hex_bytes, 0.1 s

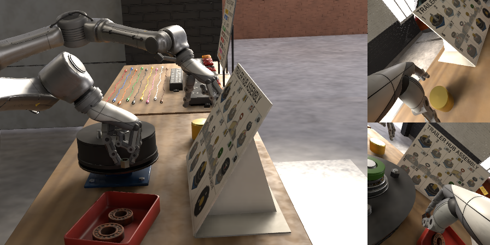R -150 386 965, 0 100 0, 100 0 7, 5, tips 16 35 134, 17 64 135, 7 48 68, -11 46 60. L 39 385 1378, 0 100 0, -87 -1 50, 104, tips 9 10 133, 26 -111 135, 7 -113 136, -11 -43 71. Base. Camera 487, -1 30 95, 100 4 0

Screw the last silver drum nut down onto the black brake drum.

8C279B6F97FD802758FFF800800800800800800800800800800800800800800800800800800000800800800800800800800800800800800800800800800
